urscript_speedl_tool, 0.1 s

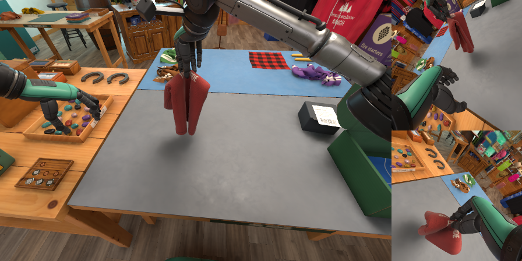R -32 227 447, 0 100 1, -34 -1 94, 0, tips 15 37 126, 24 50 126, 5 52 125, -13 47 121, -28 49 109. L -311 302 317, 0 100 0, -72 0 -70, 60, tips 15 -9 124, 21 -84 125, 4 -85 125, -13 -85 121, -28 -87 109. Base. Head 6 40. Camera 505, -1 73 68, 100 1 0

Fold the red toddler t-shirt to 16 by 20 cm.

speedl(in_tool([-0.024, -0.070, -0.070, -0.04, -0.02, -0.51]), a=5) # right
rq_move(255) # right
set_thumb([0.000, 0.000, 0.000]) # right
set_index([0.000, 0.000, 0.000]) # right
set_middle([0.000, 0.000, 0.000]) # right
set_ring([0.000, 0.000, 0.000]) # right
set_little([0.000, 0.000, 0.000]) # right
speedl(in_tool([0.000, 0.000, 0.000, 0.00, 0.00, 0.00]), a=5) # left
rq_move(95) # left
set_thumb([0.000, 0.000, 0.000]) # left
set_index([0.000, 0.000, 0.000]) # left
set_middle([0.000, 0.000, 0.000]) # left
set_ring([0.000, 0.000, 0.000]) # left
set_little([0.000, 0.000, 0.000]) # left
set_base([0.000, 0.000, 0.00])
set_head([0.00, 0.00])
